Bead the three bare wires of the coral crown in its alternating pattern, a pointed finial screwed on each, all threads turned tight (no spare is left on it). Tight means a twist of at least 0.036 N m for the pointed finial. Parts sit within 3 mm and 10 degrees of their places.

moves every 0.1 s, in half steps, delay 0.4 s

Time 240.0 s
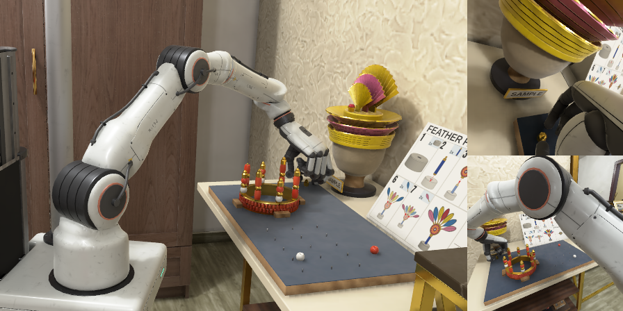C515 R566621625500600500589500455012t524543655i525590656m509562605r486557594l470555584e475533553

hold
Ri500495500
Rt500501500
Rt500502500i500495500
Rt500503500i501495500
Rt500504500i501495500
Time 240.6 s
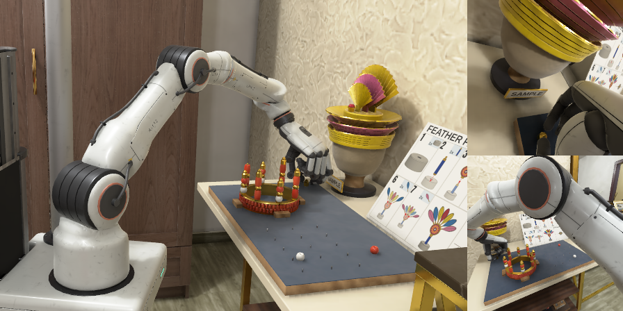C515 R566621626500600501589500455003t524549655i525586657m509561605r486557594l470555584e475533553

Rt500504500i501495500
Rt500501499i500498499r500500499
Rt501503497i501496497m500500497r500500497l501501498
Rt501505496i501494496m500500495r500500496l501501496
Rt501506497r500500496
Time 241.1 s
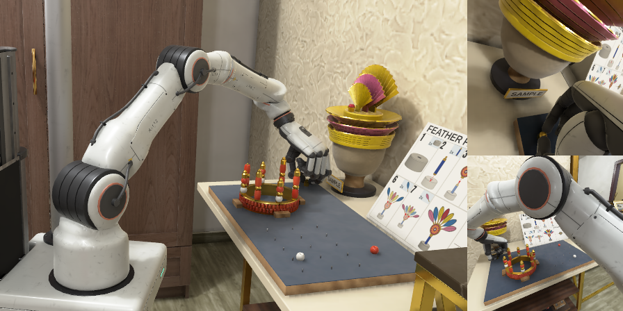C515 R566621626500600501589500455000t524552655i526580658m509561605r486557594l470555584e475532553

Rt501507497m500500495r500500496l501501496
Ri501494497m500500496r500500496l501501497
Rm500500496r500500496l500501497
Rm500500496r500501496l500501497
R498492499m500500496r500501496l500501497
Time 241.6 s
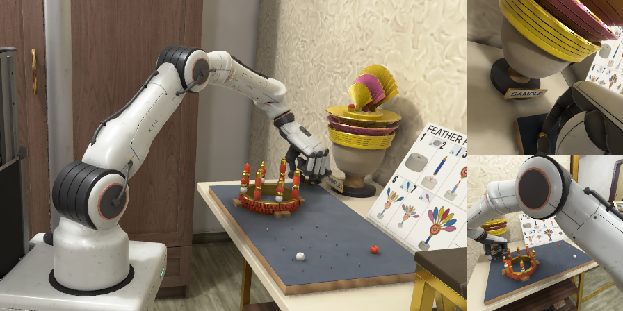C515 R566621626500600501589500455000t524551655i526580657m509562601r486557590l470556581e475533553

R497484498m500500496r500501496l500501497
R489468495m500501496r499501496l500501497
R477452491
R465438484500498500500
R453434476500496500500m500502499r500502499
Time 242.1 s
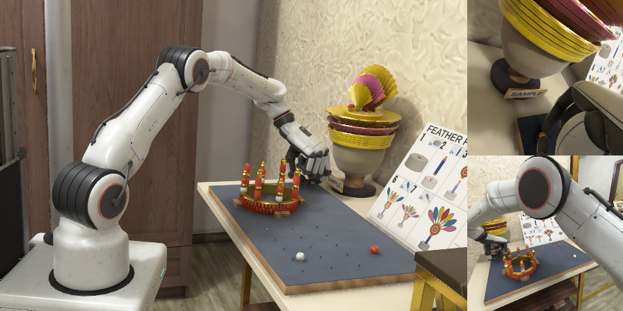C515 R566620626500600500589500455000t524551655i526580657m509562593r486558583l470558575e475532553

R444438465500488500500
R437450454499476502500
R431458445499466502500r499502499
R424460438499462502500
R419458434499462502500
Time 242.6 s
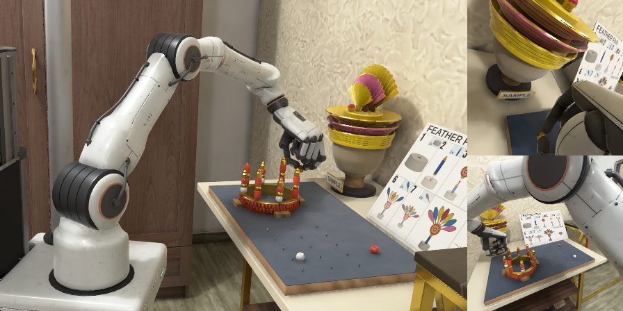C515 R559608623500600501590500457000t524551655i526580657m509563590r486559580l469559573e469524547

R419458434500462500500
R421460435499464502500
R424460435499464502500
R435472446499470502500
R452494460499478502500
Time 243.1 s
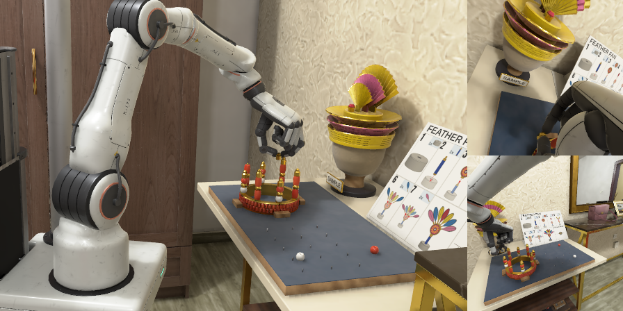C515 R537595606501600501599500489000t524551655i526580657m509564589r485561579l469559572e448504516

R470516476498486503500
R488528489
R498526496
R501514498
hold
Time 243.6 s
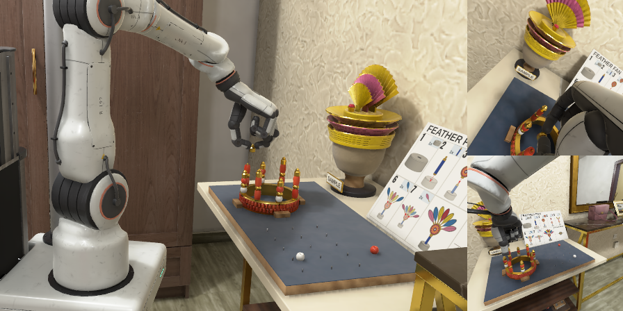C515 R521589593501600501599498516000t524551655i526580657m509564589r485561579l469559572e436501496

hold
hold
R500502497
R500506497
R500508497503500500500
R498508499
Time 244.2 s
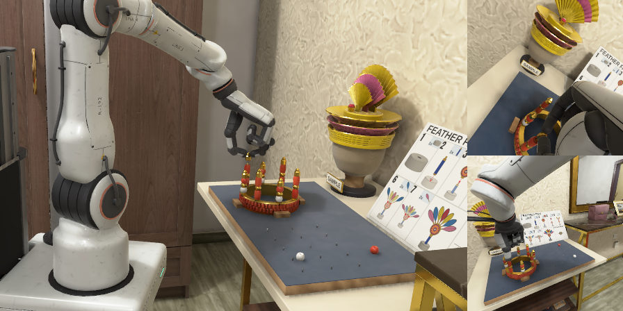C515 R519594592500600500598500518000t524551655i526580657m509564589r485561579l469559572e436501496

R500506497
R500504500
R501504498
R500504497
R500504497
